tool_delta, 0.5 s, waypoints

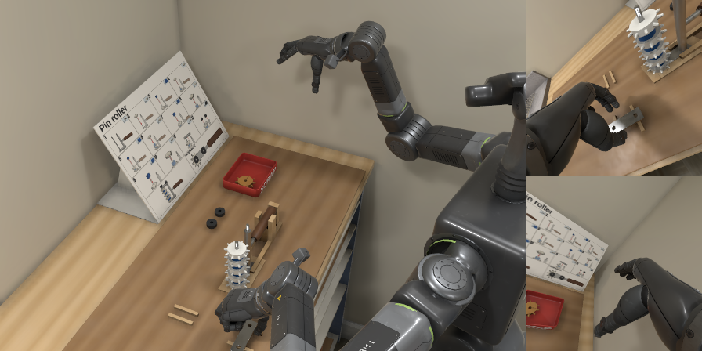R 98 769 1322, -30 92 24, -72 -38 57, 96, tips 15 -12 123, 21 106 124, 4 106 125, -13 107 122, -28 104 102. L -26 1041 760, 0 100 0, 92 0 -39, 43, tips 15 -18 124, 24 -76 125, 6 -76 125, -10 -40 66, -21 -39 60. Base. Camera 1100, 1 64 77, 100 -1 0

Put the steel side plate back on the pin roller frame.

R500500500t500500500i500500500r500500500 L499497531500500502501t500500500i500500500m500500500r500500500l500500500 B500500500
